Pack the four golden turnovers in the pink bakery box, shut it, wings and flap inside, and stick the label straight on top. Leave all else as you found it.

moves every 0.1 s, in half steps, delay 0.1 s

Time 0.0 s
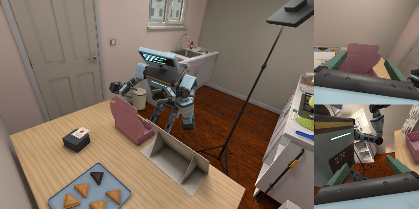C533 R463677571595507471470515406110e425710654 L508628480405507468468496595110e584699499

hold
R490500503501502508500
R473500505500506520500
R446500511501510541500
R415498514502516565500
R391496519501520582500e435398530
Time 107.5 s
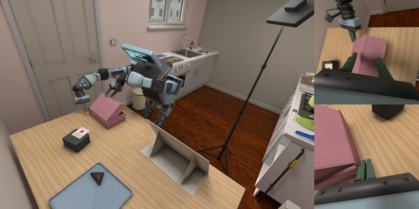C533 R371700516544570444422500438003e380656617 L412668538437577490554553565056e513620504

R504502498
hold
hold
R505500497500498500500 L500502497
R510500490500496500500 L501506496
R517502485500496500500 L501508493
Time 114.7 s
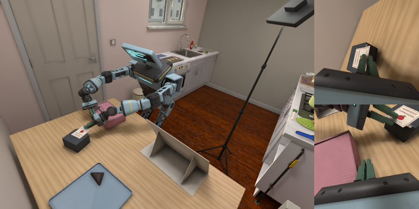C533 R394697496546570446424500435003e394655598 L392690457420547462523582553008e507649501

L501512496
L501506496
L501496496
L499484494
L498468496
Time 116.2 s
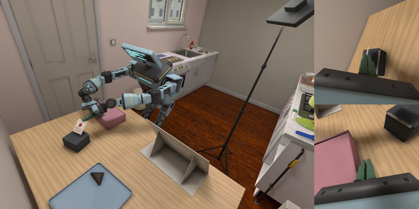C533 R394697496546570446424500435003e394655598 L392671456420547462523582553000e508641501

L528498548497506500500
L543496572499510502500
L550496588499512502500
L554498593498514503500e570494476
L553498598498514503500e560498481
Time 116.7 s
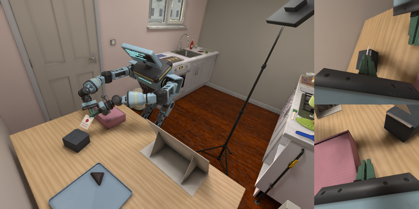C533 R394697496546570446424500435003e394655598 L400671470418546466526583550000e521638495

L547500598497514500500e552502485
L542502602497514500500e539508490
Re500500500 L533504603498514503500e526512493
L527508605498514503500
L523508607497514500500
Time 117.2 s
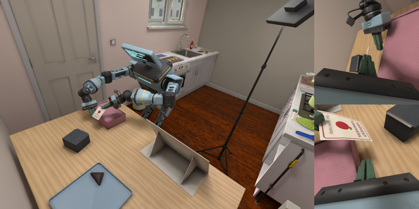C533 R394697496546570446424500435003e394655598 L412671494414543474529585544000e534639492

L518512606497514500500e490516500
L512510591499512502500e483512502
L508508570499508502500e483508502
L505504539499506502500e492504501
hold
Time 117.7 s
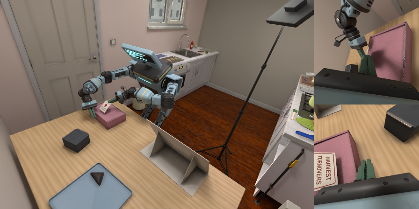C533 R394697496546570446424500435003e394655598 L417674520411542483533586538000e532643492

hold
hold
L501516498
L502532497
L504542498
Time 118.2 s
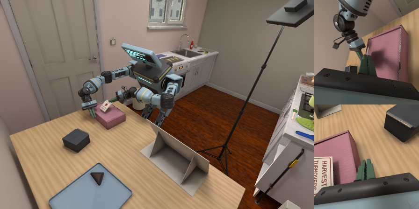C533 R394697496546570446424500435003e394655598 L417675523410541485533587537000e531644492

L506542502
L506540505500498500500e497524500
L505534507
L505528507
L505520504501500498510
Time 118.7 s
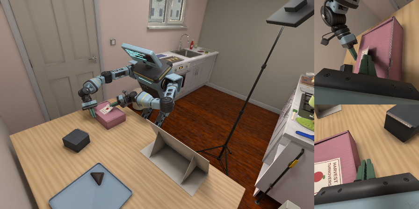C533 R394697496546570446424500435003e394655598 L418685523410541484533587537000e531651492

L502508501
L498498499500500500500
L498494499
L498494499
L498496499
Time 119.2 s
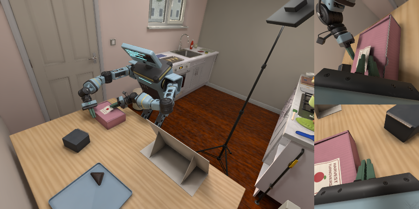C533 R394697496546570446424500435003e394655598 L419688524410542484533586538010e531653492

hold
L500500500
hold
L502500501
L505498507502500501500
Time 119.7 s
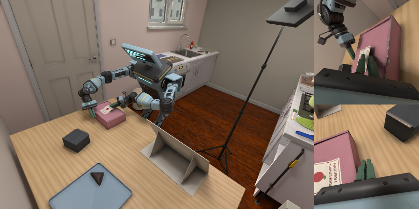C533 R394697496546570446424500435003e394655598 L418688524410542484533586538010e531653492

L510494513
L518490519
L520488520
L513490513502494491500
L503492505505488484500
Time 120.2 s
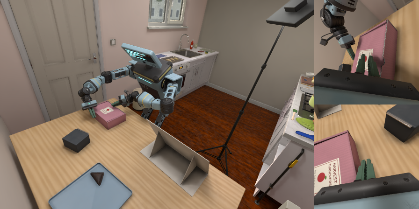C533 R394697496546570446424500435003e394655598 L422686528410541484533586538010e532653491

L499496502506484479500e465458508
L495502496505484478490
L478510485505484478500
L462520477506484479500
L468524482503490487500
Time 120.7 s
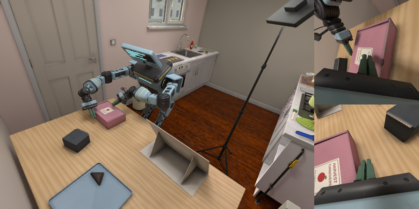C533 R394697496546570446424500435003e394655598 L420686527422557476542577547000e523644494

L485524490
L498516496
hold
hold
hold
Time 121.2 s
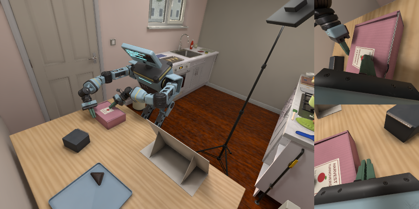C533 R394697496546570446424500435003e394655598 L416690525426562473544574550000e519645495

hold
L500502500
hold
hold
L497500498
L492502494
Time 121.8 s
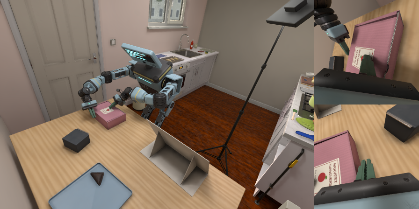C533 R394697496546570446424500435003e394655598 L416691525426562473544574550000e519645495

L486502486
L480502477500498500500
L475504470
L474502469
L472504465
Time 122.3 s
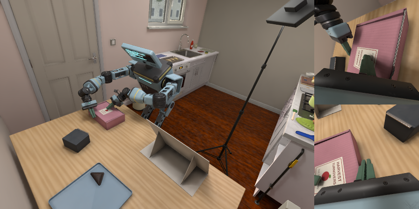C533 R393697496546570446424500435002e394655598 L412690520426562473544574550000e517646496

L470504464
L470504466
L474504469
L477504474
L482504478
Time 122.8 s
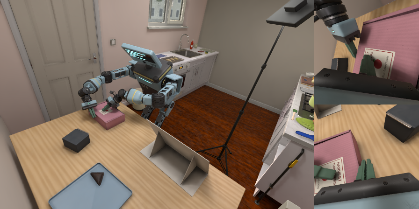C533 R393697496546570446424500435003e394655598 L405690512426562473544574551000e515646497

L487504487
hold
hold
hold
hold
R493488505 L500482500
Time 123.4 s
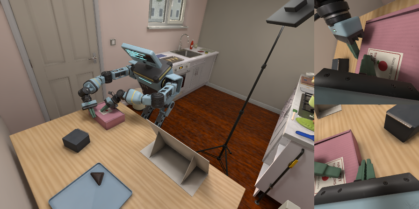C533 R393697496546570446424500435003e394655598 L403690510426562473544574551000e514646497

R485472509 L506460502
R475452516 L522440505502498501500
R472448526 L542434502504496501540
R465460544502496501500 L565440495507492501540e556460483
R463478563503492502500e460480550 L584452490512490501540e576468481
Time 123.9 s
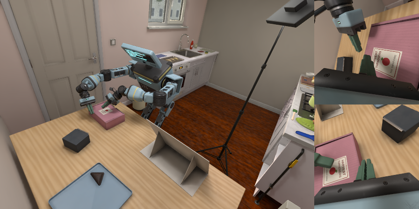C533 R389688500546570446424500435003e391651601 L408679510426562473542574553003e519641496

R460490580503490502500e454484565 L592456486514488501540e589478484
R459498590503488502500 L595456486514488501528e594482485
R460508596505488504500 L597458487512488501500e594484490
R466512595506488502540 L598460486512486501500e595488496
R479522588503492500540 L596456484513486500500e596486502
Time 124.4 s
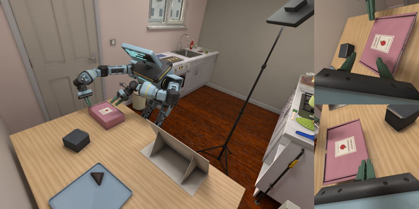C533 R378686521548573452430500428003e379648619 L432667507428564472535568564060e542634492

R494544579500496500540 L596458484514488501500
R504556557500498500540 L595458486514488501500
R511562531500498500540 L595460486513488500500
R513554513500500500531 L581466488510490500500
R509542505 L561474490507492501500
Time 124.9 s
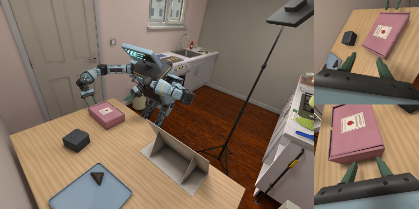C533 R377697539550574455433500425063e372653637 L458655504430566472526560576060e568633494

R504524501 L532484495504494501500
L511496499
hold
hold
hold
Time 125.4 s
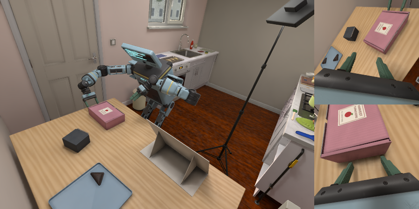C533 R378703539550574455433500426080e372656638 L467652503431567471522557579060e576634496

hold
R502500497
R508500493
R517500485
R527500478502498501500
R545500472e506490477
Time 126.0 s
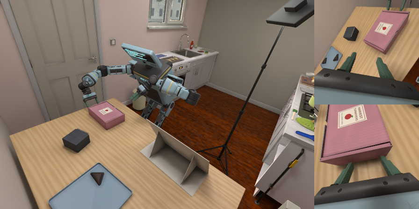C533 R380703537550574455433500426080e373656636 L467652503431567471522557579060e576634496

R564500464
R579500458
R587500454500502500500
R590498454
R590498454
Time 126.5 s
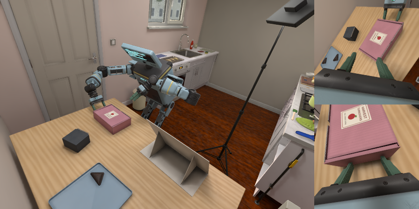C533 R400703526549575456433500426080e375654628 L467652503431567471522557579060e576634496

R590500454e521488451
R590502454e526486444
R589500455
R589500455
R585500457
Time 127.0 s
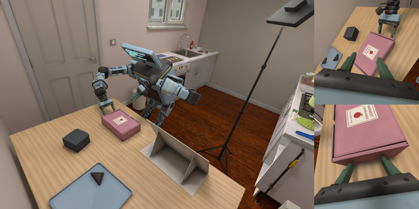C533 R424703514549575456433500426080e381652615 L467652503431567471522557579060e576634496

R577498461
R562500467
R549500473498502499500
R532500482
R519498489
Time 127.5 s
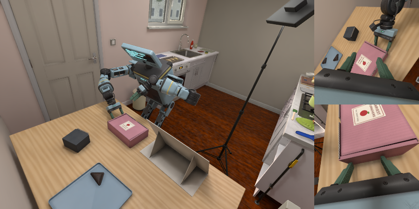C533 R442703505549575455432500426080e390651602 L467652503431567471522557579060e576634496

R508500496
hold
R500500500
hold
R498498503 L498502496503498500520
R483494515 L490514474510486500500
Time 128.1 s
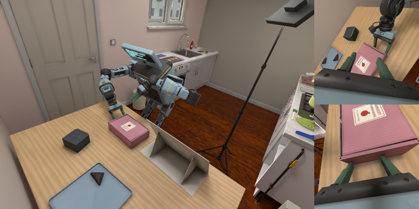C533 R443703504549574455432500426080e391651601 L467652503431567471522557579060e576634496

R469486529e474482530 L478530450516470502500e475502490
R458468546500506500500 L467546428525456504500e461506487
R456450559500514500500 L460554415529446505500e451506484
R458434566500522500500 L459558409532442505500
R463428570503526500500 L461558408533442506500
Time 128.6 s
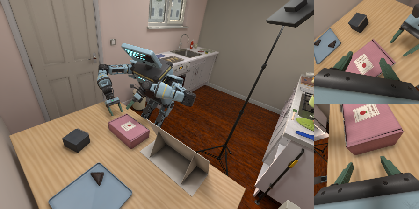C533 R434695515546574451427500432080e384643611 L459662485441572463490539592080e568635494

R463424570503526500500 L461560408533442506500
R463424570500526500500 L462560409532442505500
R463424570500526500500 L461560411529442505500e427514493
R465428567500524500500 L463560417529446505500
R470438558502522501500 L471562434525458504500
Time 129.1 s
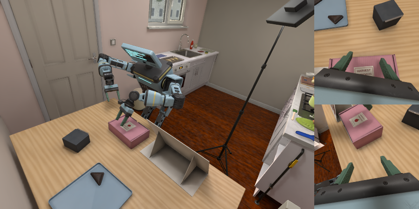C533 R425676533534574442414500450080e377625635 L450677463457581460445512583080e550640490

R475452544502516501500 L480566454516470502500
R487474523501508498500 L492566478506484502500
R497492508 L501560498
R500500500500500500500 L515540517
R501500498 L526518531502500501500
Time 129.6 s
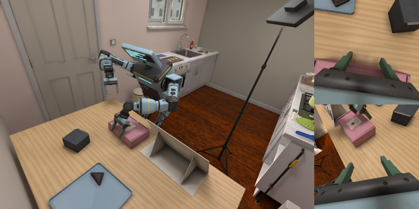C533 R420666542527574439408501461080e376620647 L445694453464585461427501568080e540647490

L535506540
L539504541e544494499
Re503492500 L536504536e536492500
L526504528
L515502517
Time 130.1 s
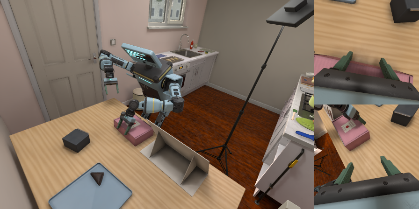C533 R420666542526574438408500461080e377619647 L454696462464585461427500568080e550647490

L505502507
hold
hold
L497480498
L495454496
L497428498498502503500
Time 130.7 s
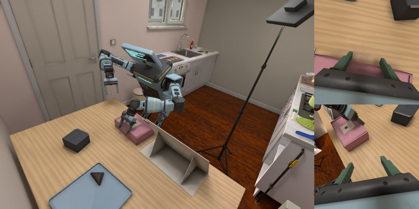C533 R420666542526574438408500461080e377619647 L455695464464585462427500568080e552647490

L503416505496504505500
L520408520493508505500e532466505
L531406532491510508500e547466509
L537406540490512513500e557470512
L537410540490512513500
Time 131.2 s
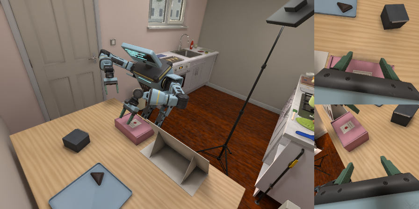C533 R420666542526574438408500461080e377618647 L459672468458581460431500572080e558638491

L533420536491510511500
L523438529494508508500
L512468514
L503490502
L500500500
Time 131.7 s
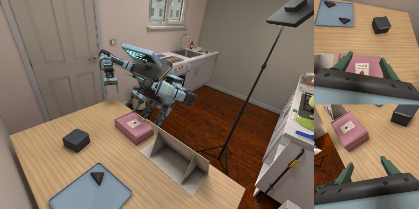C533 R420666542526574438408500461080e377619647 L466654476448574458437500578080e569635494

hold
hold
hold
hold
hold
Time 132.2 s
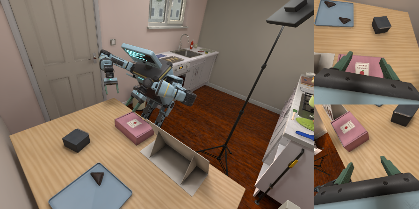C533 R420666542526574438408500461080e377619647 L467654476448575458437500578080e569635494

hold
hold
hold
hold
hold
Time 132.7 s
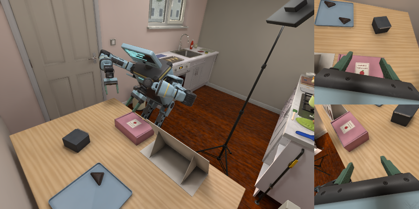C533 R420666542526574438408500461080e377619647 L466654476448575458437500578080e569635494

done
